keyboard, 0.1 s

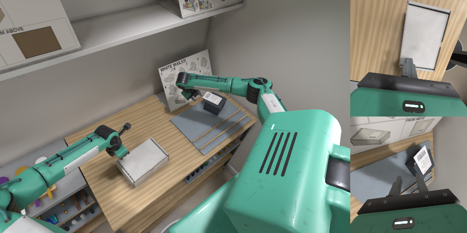R 199 824 841, 51 82 27, 68 -57 45, 39. L -179 836 442, 19 97 17, 68 0 -73, 0. Base. Camera 1799, 6 77 63, 100 -8 0

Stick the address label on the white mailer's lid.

R> d11 w17 i2 e5 l3
